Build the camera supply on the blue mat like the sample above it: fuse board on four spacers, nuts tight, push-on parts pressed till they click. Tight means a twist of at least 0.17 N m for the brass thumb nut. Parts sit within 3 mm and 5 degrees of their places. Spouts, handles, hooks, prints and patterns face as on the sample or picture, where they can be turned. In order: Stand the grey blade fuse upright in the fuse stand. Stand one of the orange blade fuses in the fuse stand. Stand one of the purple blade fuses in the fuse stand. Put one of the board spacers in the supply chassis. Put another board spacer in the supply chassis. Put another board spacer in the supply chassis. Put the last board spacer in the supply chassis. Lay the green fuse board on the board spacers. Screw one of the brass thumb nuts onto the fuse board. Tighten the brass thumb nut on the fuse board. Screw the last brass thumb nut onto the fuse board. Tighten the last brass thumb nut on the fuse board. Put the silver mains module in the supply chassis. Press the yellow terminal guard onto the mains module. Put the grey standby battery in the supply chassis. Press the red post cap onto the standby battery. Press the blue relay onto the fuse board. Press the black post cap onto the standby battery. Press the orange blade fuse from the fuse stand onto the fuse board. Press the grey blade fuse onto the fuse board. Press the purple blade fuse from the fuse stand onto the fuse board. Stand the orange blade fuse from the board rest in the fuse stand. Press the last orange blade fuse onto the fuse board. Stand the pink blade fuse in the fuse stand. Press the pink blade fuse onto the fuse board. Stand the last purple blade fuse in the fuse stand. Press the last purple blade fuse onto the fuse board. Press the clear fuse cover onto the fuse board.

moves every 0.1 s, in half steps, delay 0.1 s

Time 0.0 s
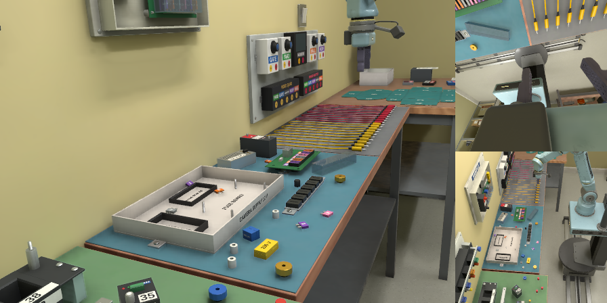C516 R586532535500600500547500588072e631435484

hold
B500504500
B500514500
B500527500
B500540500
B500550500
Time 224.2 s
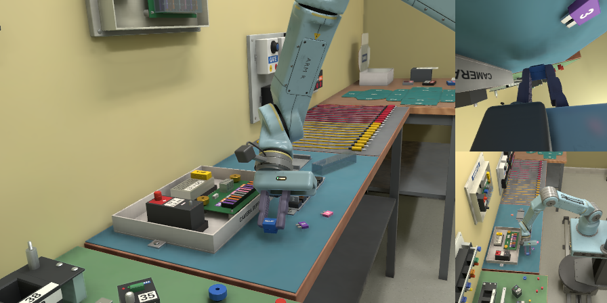C516 R511583416477572435592494460021e553474428

R507506497475492517500
R506504498478492514500
R502504499484494509500
R500504500492498506500
hold
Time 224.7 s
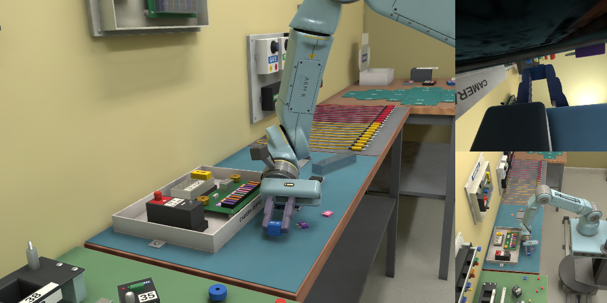C516 R512584415473553419595499468021e551481443

R500500500498500501500
R500502500
hold
hold
hold
R500506500
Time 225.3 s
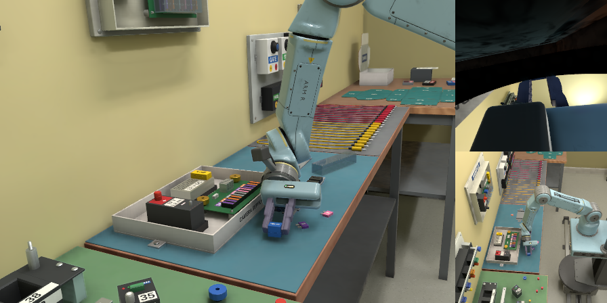C516 R512585415472551418595500468021e551482444

R500510500
R500510500
R500508500
hold
hold
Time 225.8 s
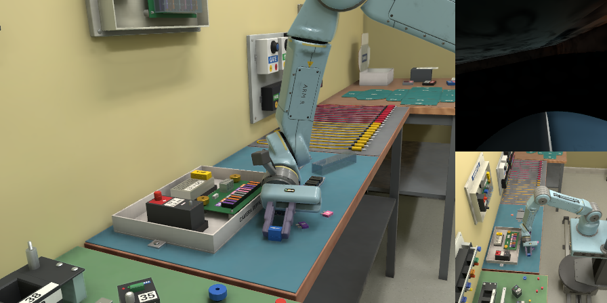C516 R512587415472551418595500468021e550484444

hold
R500500500500500500510
hold
hold
hold
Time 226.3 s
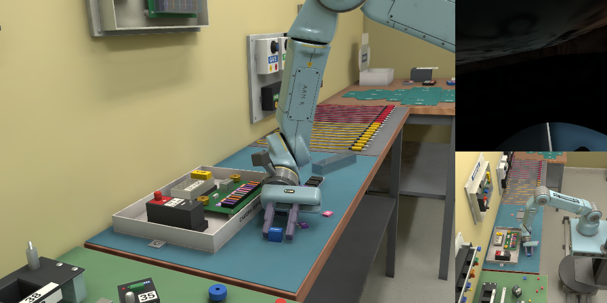C516 R512587415472551418595500468031e550484444

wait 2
R498498501
R496494502
R496486502
R498478501502500499500
R500476500507500497500
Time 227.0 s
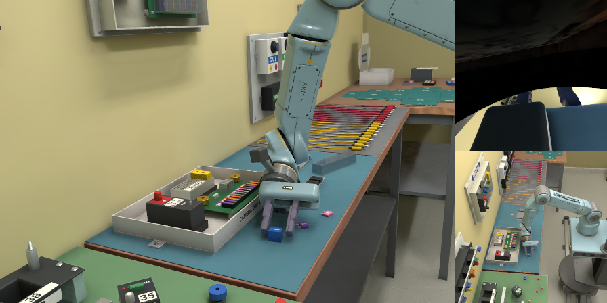C516 R512585416472551418595500468031e551483444

R499480498513500495500
R499486498523500493500
R500492500531500491500
R500494500535500490500
R500494500534500488500
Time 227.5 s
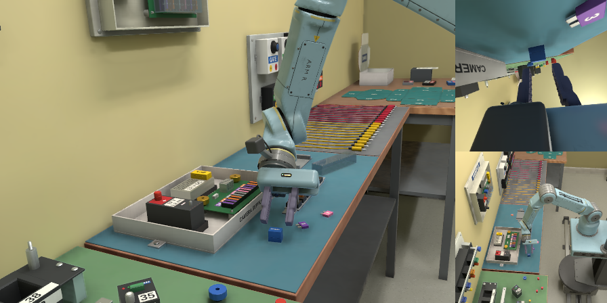C516 R512581416476567430595500468031e554474434

R500492500536500487500
R500492500536500487500
R501494502536500487500
R501498502535500490500
R501502502537500489500
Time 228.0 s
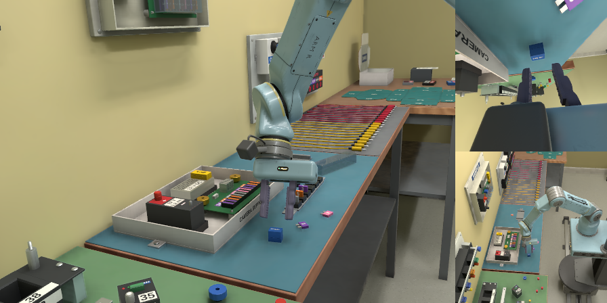C516 R512579416485589456595500468031e558466415

R501504502536500487500
R500506500536500487500
R500508500534500488500
R502506499530500489500e505528420
R500506500527500491500
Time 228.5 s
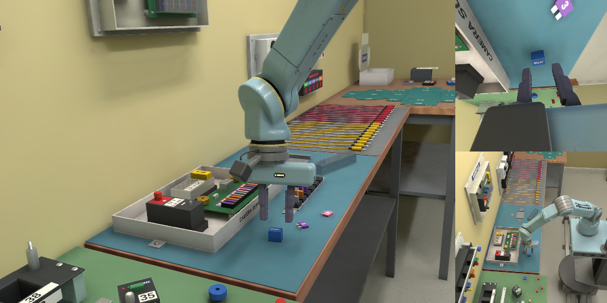C516 R512580416496599487595500468031e560468395

R499504498519500494500
R500502500512500497500
R501500502506500498500
hold
R500502500
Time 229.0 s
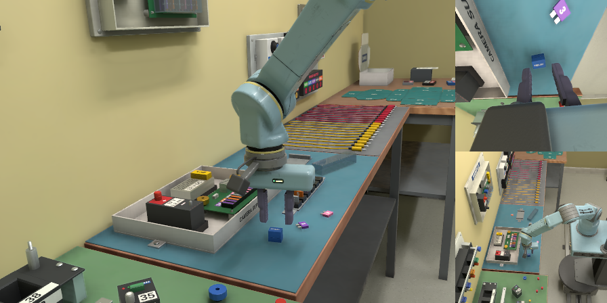C516 R512580416500600500595500468031e561473383

hold
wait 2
R500514500
R500526500
R499528498
R502522499
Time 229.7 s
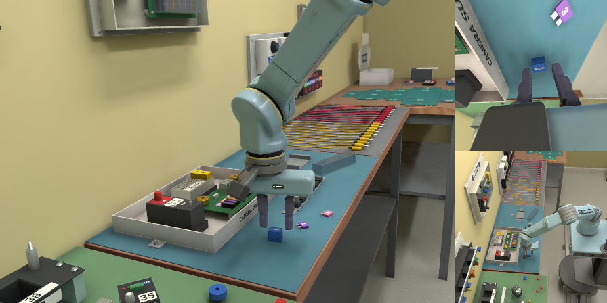C516 R512583416500600500595500468031e560475383

R502516499
R504510498
R504504498
hold
hold
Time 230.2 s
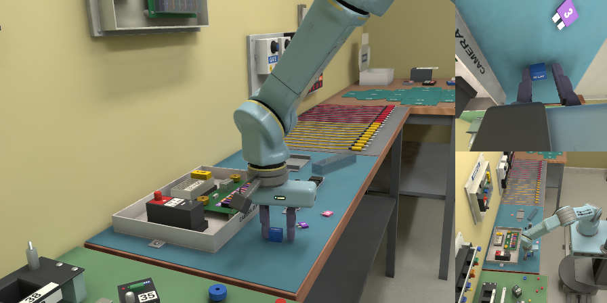C516 R513587416500600500595500468031e558477383

R500500500500500500469
hold
hold
hold
hold
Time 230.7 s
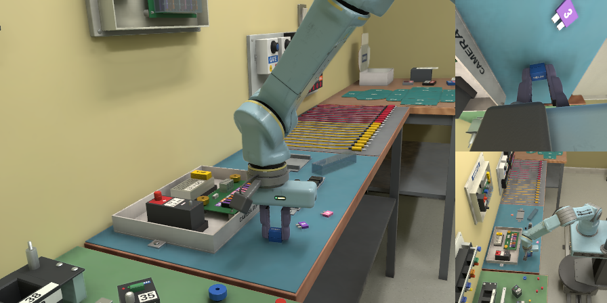C516 R513587416500600500595500468022e558477383

hold
hold
hold
R498490501500498500500
R499478503500494500500
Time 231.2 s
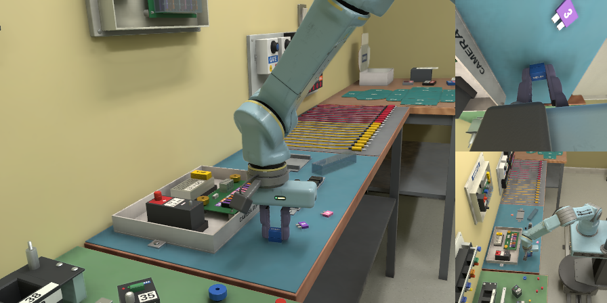C516 R513587416500600500595500468021e558477383

R495466509500484500500
R489460515500474500500
R482464525500468500500
R480474530500464500500
R477484533500464500500
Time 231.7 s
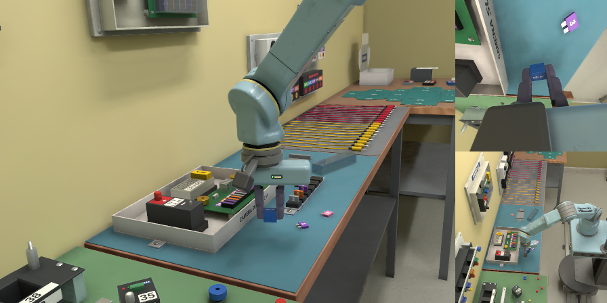C516 R510579419500600500599500486021e560472388

R475488534500464500500
R475494534500464500500
R475496534500464500500
R476498536500464500500
R476500536501464502500
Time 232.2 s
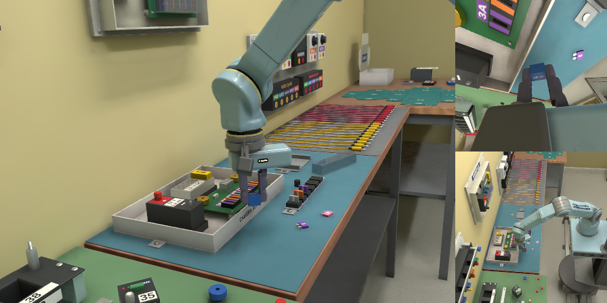C516 R504576429500600500598500521021e557471398

R474502537501462502500
R475502534500462500500
R475502534500464500500
R475502534500464500500
R476502536500464500500
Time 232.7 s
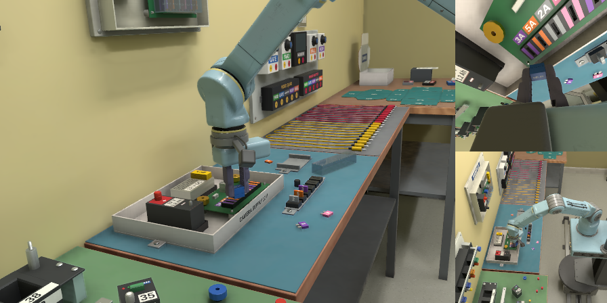C516 R497576438500600500585500553021e553474409

R476504536500464500500
R476502536500464500500
R475504534500464500500
R478506531500468500500
R482508525501474502500
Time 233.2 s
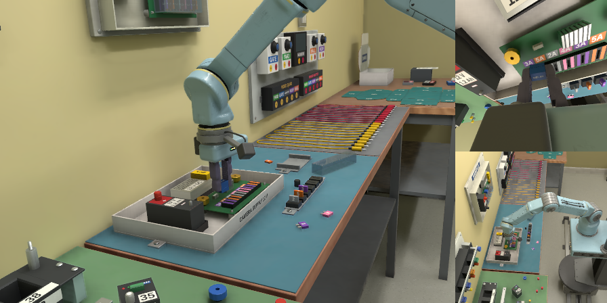C516 R490577448501600500561499579021e550478420

R487508516501482502500
R493510509500488500500
hold
R500502500
hold
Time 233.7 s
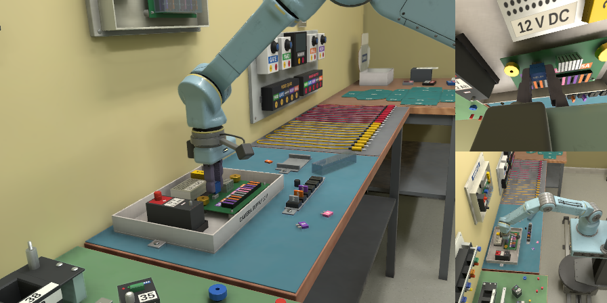C516 R487579452500600501548499588021e548481425

hold
R500504500
R499510498501498502500
R499512498
R500510500
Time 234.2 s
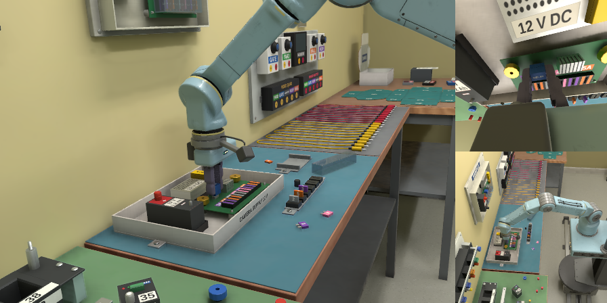C516 R487580452499600501547499588021e548482425

R503514501
R502522499
R502528499
R502534499
R502532499
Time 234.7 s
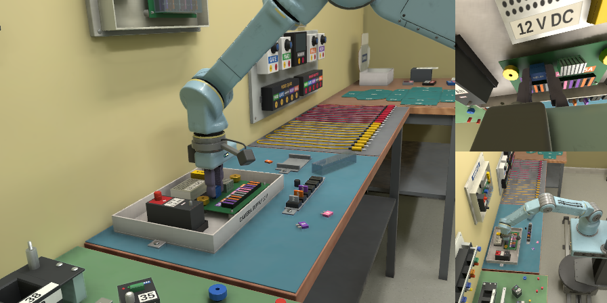C516 R487582452499600502547499588021e548483424

hold
hold
R502536499
R502540499
R502536499
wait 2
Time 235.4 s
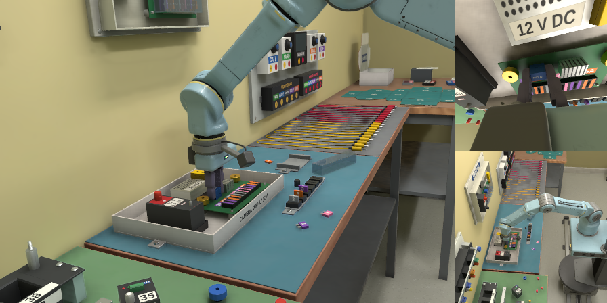C516 R487582452499600502547499588021e547483425

R502516499
R500500500
R500496500
hold
hold
R500500500
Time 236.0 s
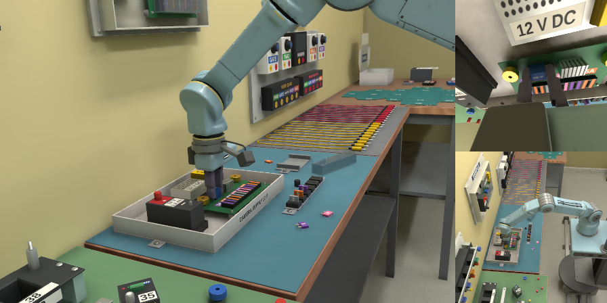C516 R487582452500600501547499588021e548483425

hold
hold
hold
R500500500500500500510
hold
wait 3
